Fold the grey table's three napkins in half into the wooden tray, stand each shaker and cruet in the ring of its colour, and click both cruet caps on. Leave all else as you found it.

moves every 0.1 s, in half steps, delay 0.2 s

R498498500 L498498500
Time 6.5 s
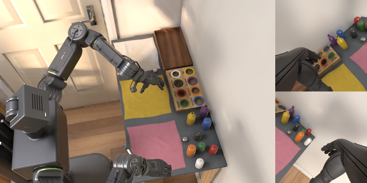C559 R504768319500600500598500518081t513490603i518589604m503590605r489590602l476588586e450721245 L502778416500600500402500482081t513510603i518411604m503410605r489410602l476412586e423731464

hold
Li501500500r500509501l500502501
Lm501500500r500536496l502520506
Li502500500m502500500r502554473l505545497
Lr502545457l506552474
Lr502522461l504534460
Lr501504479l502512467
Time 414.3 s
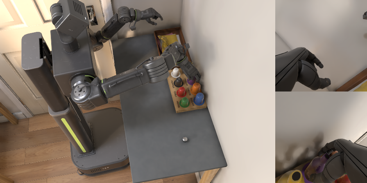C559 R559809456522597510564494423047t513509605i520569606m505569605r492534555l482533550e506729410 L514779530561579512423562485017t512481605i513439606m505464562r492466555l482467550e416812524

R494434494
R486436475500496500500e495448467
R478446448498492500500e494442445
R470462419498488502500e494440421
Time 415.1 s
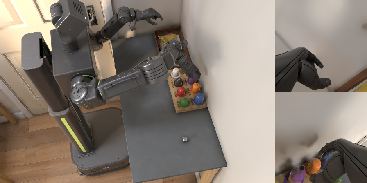C559 R555793446521597510568493427047t513510605i520569606m505569605r492534555l482533550e505715397 L513779530561579511423562485017t512481605i513439606m505464562r492466555l482467550e416812524

R466506367500480504500e472480369
R470512367500480504500e469502359
R472516369502480504500e462528347
R474522370502480502500e453556334
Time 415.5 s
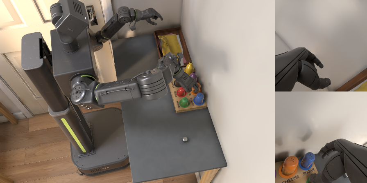C559 R549792426519597512575494435047t513510605i520569606m505569605r492534555l482533550e502709377 L514779530561579511423562486017t512481605i513439606m505464562r492466555l482467550e416812524

R476526372502482502500e441584331
R478530372502482502500e425600336
R482532374502482502500e408612346
R483536380502482502500e398606368
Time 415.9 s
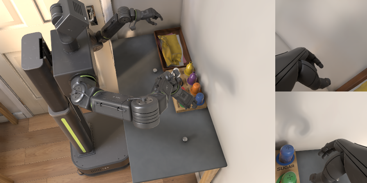C559 R545795405515598515583496444047t513510605i520569606m505569605r492534555l482533550e495716351 L514779530561579511423562486017t512481605i513439606m505464562r492466555l482467550e416812524

R487542387500484502500e400596396
R490546401500486502500e412580423
R493552415500488502500e426564446
R495554435e453546466
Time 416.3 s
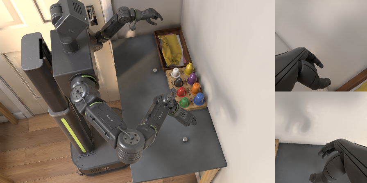C559 R543801386512598518588498452047t513510605i520569606m505569605r492534555l482533550e480733328 L514779529561579512423562486017t512481605i513439606m505464562r492466555l482467550e416812524

R498556454500496500500e473532484
R498552472e489524493 Le504500502
R499546486e500518502
R498530494e502514502
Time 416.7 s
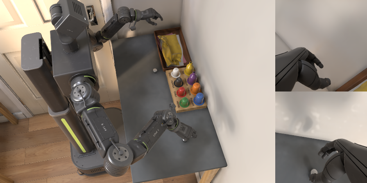C559 R542810374510598518590499457047t513510605i520569606m505569605r492534555l482533550e470742321 L514779529561579512423562486017t512481605i513439606m505464562r492466555l482467550e416812524

hold
hold
hold
hold
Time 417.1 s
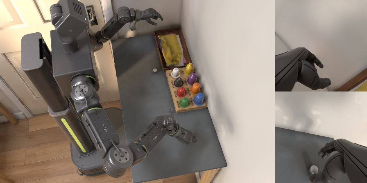C559 R542816372510598518591499458047t513510605i520569606m505569605r492534555l482533550e470744321 L514779529560579512423562486017t512481605i513439606m505464562r492466555l482467550e416812525

hold
hold
R498498502
R498498504
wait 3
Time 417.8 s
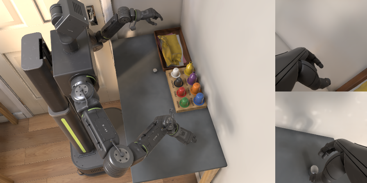C559 R542816372510598518590499457047t513510605i520569606m505569605r492534555l482533550e470745321 L514779529561579512423562486017t512481605i513439606m505464562r492466555l482467550e416812524

hold
R498508502t500505500i500495500m500495500
R496516502500498498500
R496524502t500501500i500499500m500498500
R498526502t500506499i500498499m500497499r500500499
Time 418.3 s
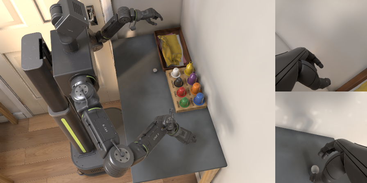C559 R542817372510598518590499457043t513511605i520566606m505567605r492534555l482533550e470745321 L514779529561579512423562486017t512481605i513439606m505464562r492466555l482467550e416812524

R498526502t500502500i500499500m500499500r500501500
R498526500t500504500i500497500m500497500r500500499
R498524500t500499500i500499500m500500501r500500501
R498522500
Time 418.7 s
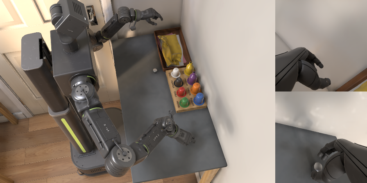C559 R542821373511598519591498458035t513516604i520564605m505563605r492534555l482533550e472746322 L514779529560579512423562486017t512481605i513439606m505464562r492466555l482467550e416812525

R498514502m500501500
Ri500501500
hold
hold
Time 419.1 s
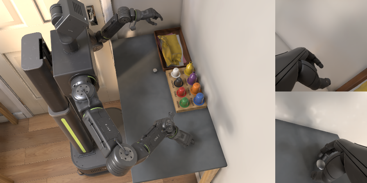C559 R542825373511598519591498458036t513515604i520563605m505563606r492534556l482533550e473747323 L514779529560579512423562486017t512481605i513439606m505464562r492466555l482467550e416812525

hold
Rt500505500i500496500m500495500
hold
Ri500495500m500495500
Rt500504500i500496500m500495500
Rt500503500i500496500m500495500
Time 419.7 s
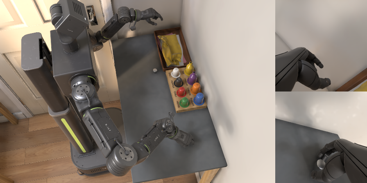C559 R542825373511598519591498458030t513518604i520561605m505560605r492534556l482533550e473747323 L514779529560579512423562486017t512481605i513439606m505464562r492466555l482467550e416812525

Rt500503500i500496500m500495500
Rt500504500i500496500m500494500
Rt500501500i500496500m500497500
Rt500499500i500496500m500500499
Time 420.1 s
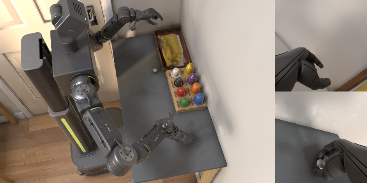C559 R542825373511598519591498458022t513521604i520556605m505555606r492534556l482533550e473747323 L514779529561579512423562486017t512481605i513439606m505464562r492466555l482467550e416812525

Ri500496500
Ri500495500
Ri500495500
Ri500495500
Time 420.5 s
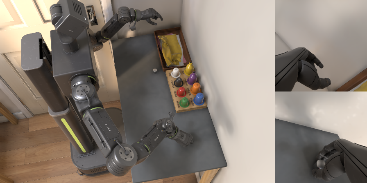C559 R542825373511598519591498458020t513520605i520551605m505554605r492534556l482533550e473747323 L514779529561579512423562486017t512481605i513439606m505464562r492466555l482467550e416812525

Ri500495500
Ri500495500
Rt500507499i499497499m500498500r500500499
Rt501515496i498495497m500494498r500500497l500500498
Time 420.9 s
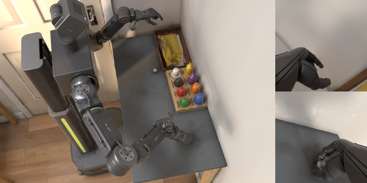C559 R542825373511598519591498458017t513520605i520546606m505554605r492534556l482533550e473747323 L514779529561579512423562486017t512481605i513439606m505464562r492466555l482467550e416812525

Rt501513497l501500498
Rm500495498
Rt500508498i500497499m500493497r500500498l501501498
Rt500511497i500497499m500491497r500500498
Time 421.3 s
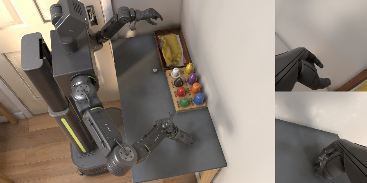C559 R542825373511598519591498458007t514527603i519541604m505553605r492534554l482533548e473747323 L514779529561579512423562486017t512481605i513439606m505464562r492466555l482467550e416812525

Rt500512496m499491496r500500498l500500498
Rt500513496i499497499m499490496r500500498l500500498
Rt500513496m499489496r500500498
Ri499496499r500500498l500500498
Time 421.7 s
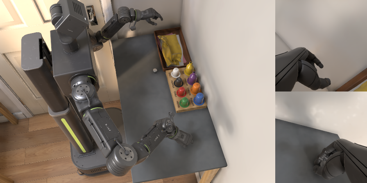C559 R542825373511598519591498458005t514528603i519540603m506552605r492534552l482534546e473747323 L514779529561579512423562486017t512481605i513439606m505464562r492466555l482467550e416812525

Rt499513495m500488495r500500498
Rt499513495i500497499m500487494r500501498l500501498
Rt499514495m500486494
hold
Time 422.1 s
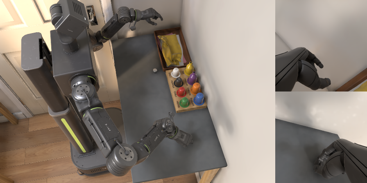C559 R542825373511598519591498458003t514530603i518537603m505553605r492534549l482534544e473747323 L514779529561579512423562486017t512481605i513439606m505464562r492466555l482467550e416812525

Rt499515494i499498499r500501499
Rt499516494i499496499m498486494
Rt499517494
Rt499513496i499497499m499489495
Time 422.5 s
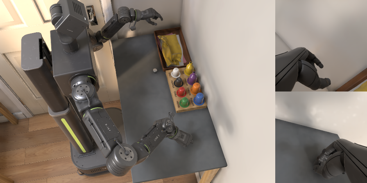C559 R542825372511598519591498458002t514529603i518536602m507552605r492535548l482535543e473747323 L514779529561579512423562486017t512481605i513439606m505464562r492466555l482467550e416812524

Rt500504499i499500500m500496499
Rt500499500i500502500m501500500
Rt500499500i500503500m501501500
Rt500498499i501505501m501502499
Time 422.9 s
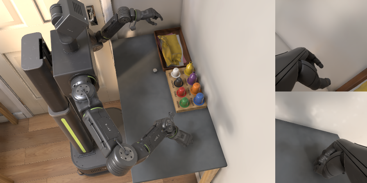C559 R542825373511598519591498458002t514529604i518535603m506552606r492535547l482535543e473747323 L514779529561579512423562486017t512481605i513439606m505464562r492466555l482467550e416812525

Rt500498499i501504500m501502499
Rt500494500i501508501m500505500r500500501l500500501
Rt499489501i502519502m499510500r500498503l501498502
Rt499487501i502521502m499510500r500499505l500498504
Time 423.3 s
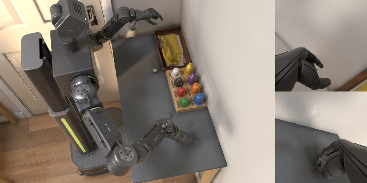C559 R542825373511598519591498458008t514527603i519539603m507555605r492535547l482535543e473747323 L514779529560579512423562486017t512481605i513439606m505464562r492466555l482467550e416812525

Rt499492501i500518502m499506500l500499503
Rr500500502l500500502
Rr500500502l500500501
Ri500502500l500500501
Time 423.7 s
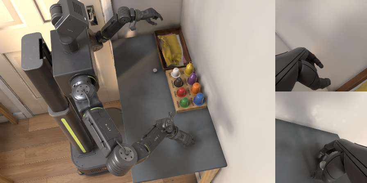C559 R542825373511598519591498458035t513515604i521560605m506565605r492534552l482533546e473747323 L514779529561579512423562486017t512481605i513439606m505464562r492466555l482467550e416812525

Rl500500501
Rr500500502l500500501
Rl500500503
hold
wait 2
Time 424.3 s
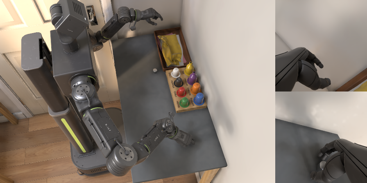C559 R542825373511598519591498458038t513514605i520564606m506565605r492534554l482533548e473747323 L514779529561579512423562486017t512481605i513439606m505464562r492466555l482467550e416812525

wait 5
R498492500
R498484500
R498478500498500502500
R498474500
R496472500
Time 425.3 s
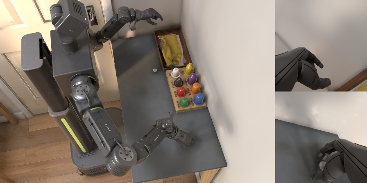C559 R542824372511598519591498458038t513514605i520565606m506565605r492534555l482533550e473746323 L514779529560579512423562486017t512481605i513439606m505464562r492466555l482467550e416812525

R496472498
R494474494
R495476492
R494482494
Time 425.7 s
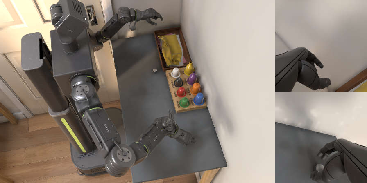C559 R542820372510598518591498458038t513514605i520565606m506565605r492534555l482533550e471746322 L514779529560579512423562486017t512481605i513439606m505464562r492466555l482467550e416812525

hold
hold
hold
hold
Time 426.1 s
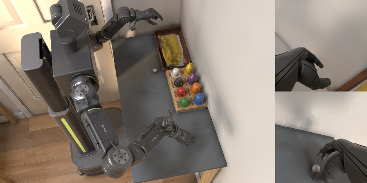C559 R541817371510598518591498458038t513514605i520565606m506565605r492534555l482533550e469745320 L514779529561579512423562486017t512481605i513439606m505464562r492466555l482467550e416812525

Rt500499500i500501500m500499500
Rt500494501i499507501m499491496
Rt500486501i496516501m499478483
Rt500479499i496521499m499474466
Rt500481498i495517497m500483467
Ri498509497m500493475
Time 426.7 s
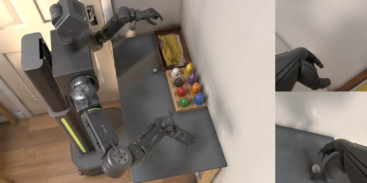C559 R541817371510598518591498458043t513508606i519572607m505555600r492534555l482533550e469745320 L514779529561579512423562486017t512481605i513439606m505464562r492466555l482467550e416812525

R498498502i497503499m501498488
hold
Ri498503499
Rm500500499
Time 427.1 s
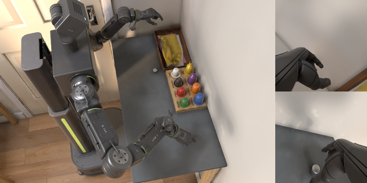C559 R541817371510598518591498458059t513490603i515586605m505537565r492534555l482533550e469745320 L514779529561579512423562486017t512481605i513439606m505464562r492466555l482467550e416812525

R498502500t500510501i499495501
R498506500502502498500t500515501i500489501
R496510500t500515501i500488501
R496514500t500512500i500490500
